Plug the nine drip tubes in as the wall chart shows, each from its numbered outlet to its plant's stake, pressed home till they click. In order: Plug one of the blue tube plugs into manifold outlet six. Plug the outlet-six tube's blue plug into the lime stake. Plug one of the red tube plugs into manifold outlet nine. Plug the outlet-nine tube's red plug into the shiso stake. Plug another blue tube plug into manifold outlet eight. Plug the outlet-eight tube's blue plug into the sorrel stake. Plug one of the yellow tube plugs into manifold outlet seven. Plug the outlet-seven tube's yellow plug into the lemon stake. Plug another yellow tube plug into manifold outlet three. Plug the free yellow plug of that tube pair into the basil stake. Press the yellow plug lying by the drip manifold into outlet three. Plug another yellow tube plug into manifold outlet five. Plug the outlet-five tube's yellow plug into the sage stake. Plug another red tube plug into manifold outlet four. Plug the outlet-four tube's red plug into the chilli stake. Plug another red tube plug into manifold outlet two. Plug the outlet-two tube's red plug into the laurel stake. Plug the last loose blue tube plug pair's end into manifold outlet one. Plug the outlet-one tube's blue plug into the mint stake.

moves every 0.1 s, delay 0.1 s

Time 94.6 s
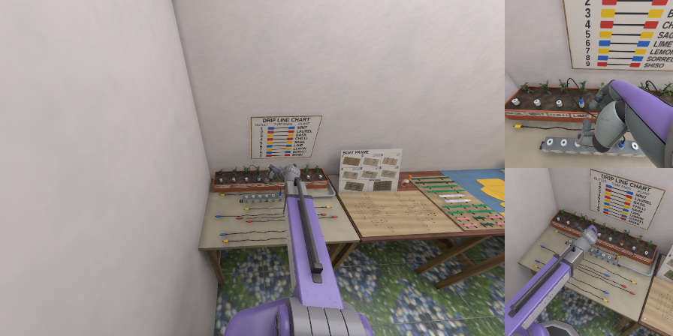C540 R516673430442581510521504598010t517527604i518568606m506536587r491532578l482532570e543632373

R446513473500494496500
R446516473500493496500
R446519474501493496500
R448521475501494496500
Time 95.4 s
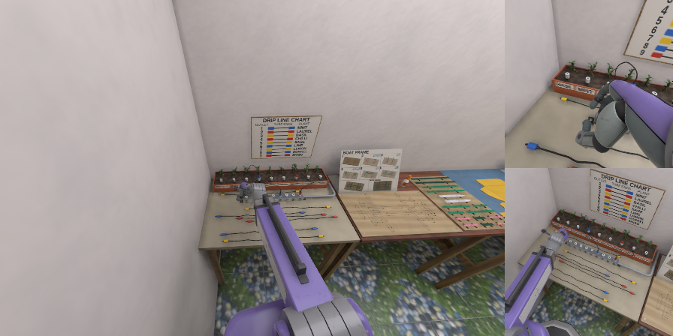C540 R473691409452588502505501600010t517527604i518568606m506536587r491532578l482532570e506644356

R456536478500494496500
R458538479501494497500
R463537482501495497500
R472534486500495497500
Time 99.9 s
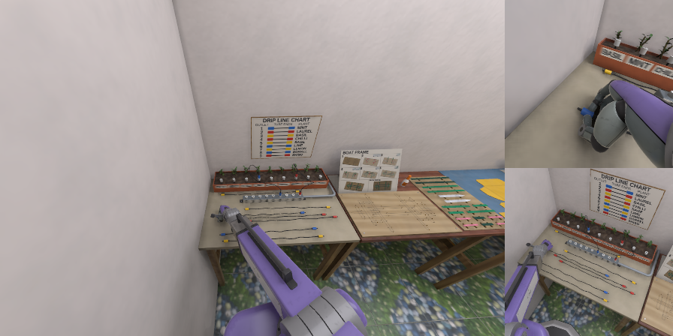C540 R448725398458591498494500600000t519536604i519557602m507532577r492529570l484530560e485671352

R503492501
R505488501t501521484i504482487m500500497r500500496l500501499
R508484502500501499500t501516487i503486491m500500497r500500496l500501498
R511481503499502496500t500512491i502490495m500500496r500500496
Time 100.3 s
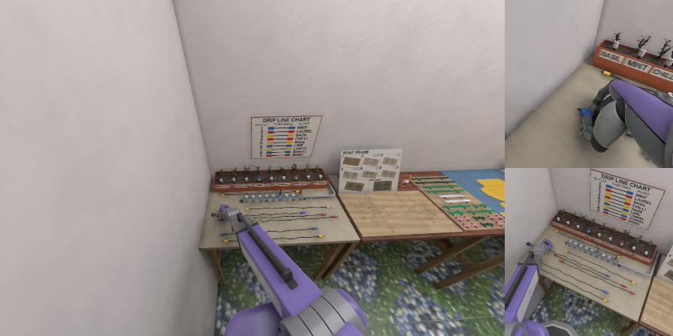C540 R449723398458591498494500600000t519536605i519557603m507532573r492528567l483530558e486669351

R517478504497503493500t501510492i502491495r500500496
R522474506496504490500i502490494m500501498
R530470509495505487500m500501500
R536466511494506484500t501512491i500487492r500501499l501500501
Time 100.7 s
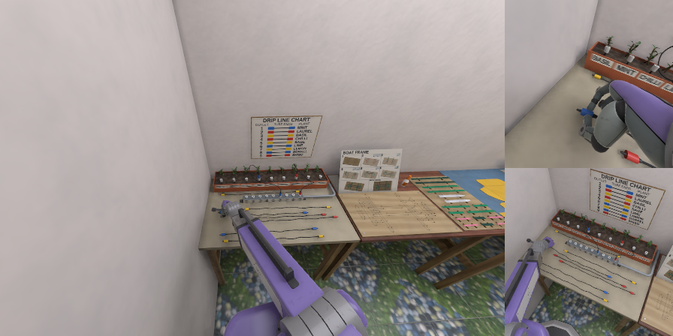C540 R455715400465594496498503600000t518536604i522559604m507532569r492528563l483531555e487660353

R543464513493506482500t501515489i500485490
R547464514492507481500t501517487i501483488
R549466515492507480500t502519485i504481486
R550468515492507480500t503521484i505480485
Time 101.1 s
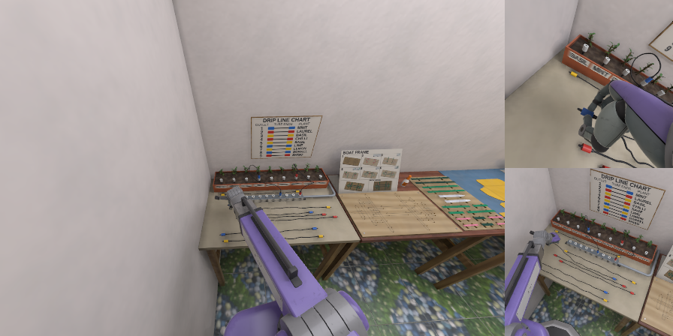C540 R470702404486598490507511599000t518536604i519558604m507532570r492529564l483531556e490645359

R552471516492507480500t503522482i505480484
R552474516492507480500
R554476516492507480500t502522482
R554479516492507480500
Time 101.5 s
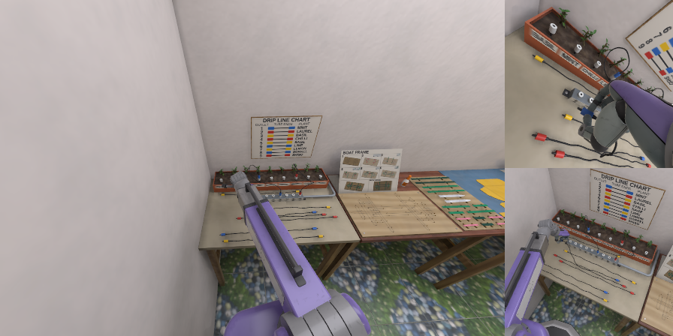C540 R491691410509597480521518596000t519536604i519557604m507532570r492529564l483531556e493634369

R555482517492507480500
R556485518493507480500
R557488518492507480500
R558490517492507480500
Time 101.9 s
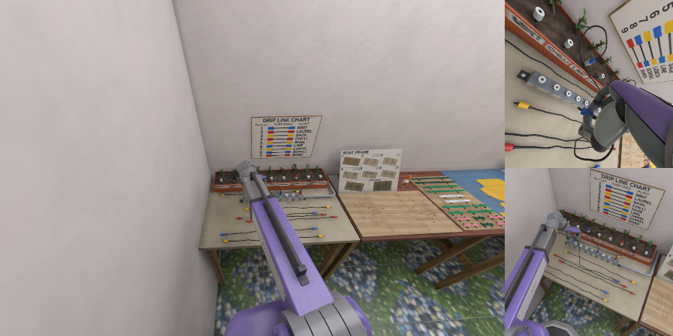C540 R512684416530590468535521591000t519537604i519558604m507532570r492529564l483531556e498630381

R558493517492507479500
R558496517492507479500
R559500518492507480500
R559503518492506480500
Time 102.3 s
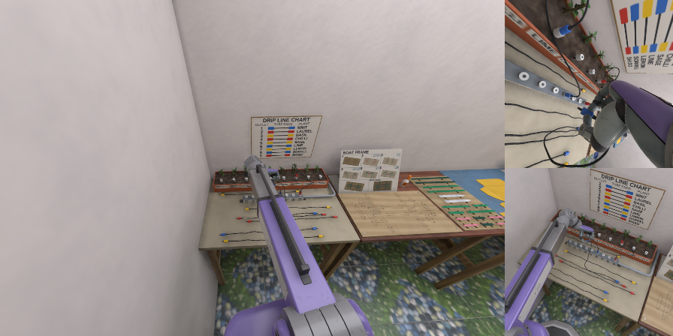C540 R535680422548576455549520585000t519537604i519558604m507532570r492529564l483531556e505633395

R559507518492506480500
R558512517492506480500
R550523515493506481500
R538538511494505483500
